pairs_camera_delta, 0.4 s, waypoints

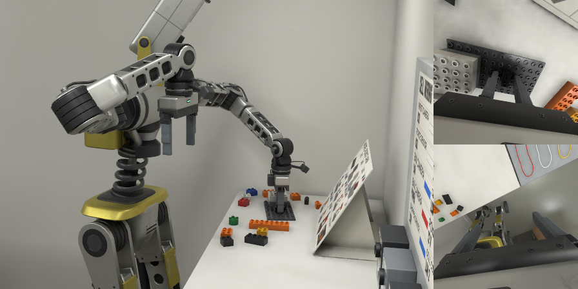R -89 1 1485, -1 98 21, -40 19 -89, 110. L 217 214 2144, -1 98 22, -1 22 -98, 33. Base. Camera 687, 1 -98 -21

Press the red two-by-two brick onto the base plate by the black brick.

R: position x=+0 y=+0 z=+0 | L: position x=-1 y=-12 z=-2 rotation rx=+0.0 ry=-0.5 rz=-0.1 grip=+1 | base forward=+0 left=+0 turn_left=+0.0
